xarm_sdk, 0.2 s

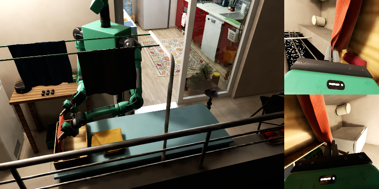R 546 -72 956, 53 -52 -67, 48 -47 75, 5. L 710 99 949, 53 -52 -67, -48 47 -74, 5. Base. Camera 1267 1081 2013, -69 -43 -58, -53 85 1
right.set_servo_cartesian([546.3, -72.2, 955.5, 131.8, -0.1, 45.7])
right.set_gripper_position(35)
left.set_servo_cartesian([709.8, 99.3, 948.6, -132.4, 0.0, -134.5])
left.set_gripper_position(38)
base.move(0.0, 0.0, 0.0)

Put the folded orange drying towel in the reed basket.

right.set_servo_cartesian([545.0, -71.1, 930.7, 137.2, -0.3, 45.6])
right.set_gripper_position(0)
left.set_servo_cartesian([708.2, 100.7, 924.5, -137.8, -0.1, -134.5])
left.set_gripper_position(48)
base.move(0.0, 0.1, 0.0)
